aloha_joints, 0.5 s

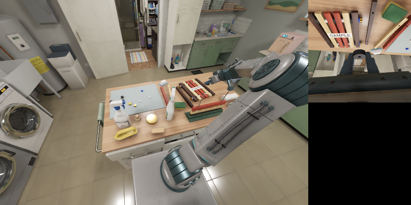R joints 81 29 38 96 19 41 -76, 496 -400 266, 59 7 -81, -19 98 -6, 27. Torso joints 595. Base. Head -14 48. Camera 0 131 725, 65 -16 -74, -24 -97 0
[1.418, 0.513, 0.655, 1.674, 0.339, 0.714, -1.319, 0.25, 0.595, 0.000, 0.000, 0.000, -0.245, 0.838]

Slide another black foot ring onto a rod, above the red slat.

[1.553, 0.517, 0.590, 1.535, 0.350, 0.848, -1.337, 0.16, 0.595, 0.000, 0.000, 0.000, -0.245, 0.838]
